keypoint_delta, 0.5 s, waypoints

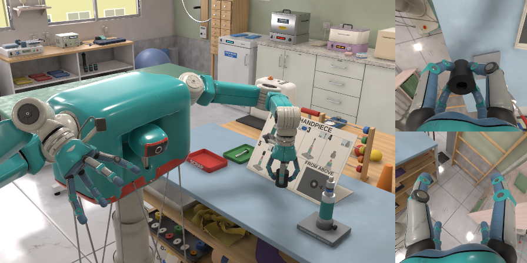R -173 423 684, 71 64 -29, -59 31 -74, 126, tips 0 -73 123, 72 0 123, 0 72 123, -72 0 123. L 280 663 1172, 0 100 0, 25 0 97, 35, tips 0 25 123, 24 0 123, 0 -24 123, -25 0 123. Base. Camera 869, 0 39 92, 100 0 0

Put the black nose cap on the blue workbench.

R500500500m500500500 L499620500496499485504499514t500485493i479502491m499521490r522502490 B500500500
